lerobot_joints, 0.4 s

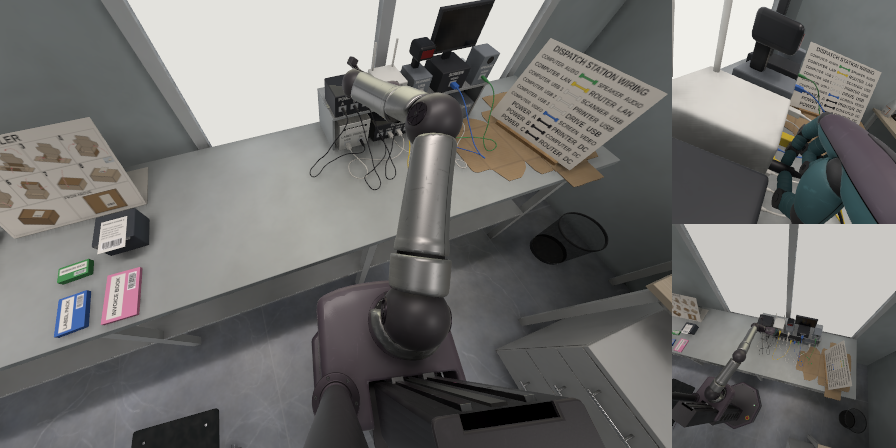R joints 14 65 36 53 84 -70 -59, 796 -137 188, 36 -24 -90, 17 -93 31, 0, tips 16 37 106, 18 56 108, 6 45 63, -10 43 56, -22 42 51. Torso joints 682. Base. Head -6 61. Camera 8 145 750, 48 -5 -87, -11 -99 0
{"j1.pos": 13.9, "j2.pos": 64.6, "j3.pos": 36.1, "j4.pos": 52.6, "j5.pos": 84.1, "j6.pos": -70.3, "j7.pos": -59.2, "grip.pos": 0, "thumb_x.pos": 15.9, "thumb_y.pos": 36.6, "thumb_z.pos": 105.7, "index_x.pos": 18.5, "index_y.pos": 56.3, "index_z.pos": 108.2, "middle_x.pos": 6.4, "middle_y.pos": 45.2, "middle_z.pos": 62.9, "ring_x.pos": -10.4, "ring_y.pos": 42.6, "ring_z.pos": 55.9, "little_x.pos": -22.0, "little_y.pos": 42.0, "little_z.pos": 51.0, "t1.pos": 682.1, "forward.pos": 0.0, "left.pos": 0.0, "turn_left.pos": 0.0, "pan.pos": -6.4, "tilt.pos": 60.8}

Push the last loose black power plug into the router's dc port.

{"j1.pos": 14.6, "j2.pos": 63.5, "j3.pos": 36.2, "j4.pos": 54.7, "j5.pos": 84.1, "j6.pos": -70.2, "j7.pos": -58.5, "grip.pos": 0, "thumb_x.pos": 20.3, "thumb_y.pos": 55.5, "thumb_z.pos": 93.8, "index_x.pos": 23.5, "index_y.pos": 36.1, "index_z.pos": 94.1, "middle_x.pos": 6.4, "middle_y.pos": 45.1, "middle_z.pos": 63.0, "ring_x.pos": -10.7, "ring_y.pos": 43.1, "ring_z.pos": 56.3, "little_x.pos": -21.6, "little_y.pos": 42.0, "little_z.pos": 51.1, "t1.pos": 682.1, "forward.pos": 0.4, "left.pos": 0.1, "turn_left.pos": 0.0, "pan.pos": -6.3, "tilt.pos": 60.8}
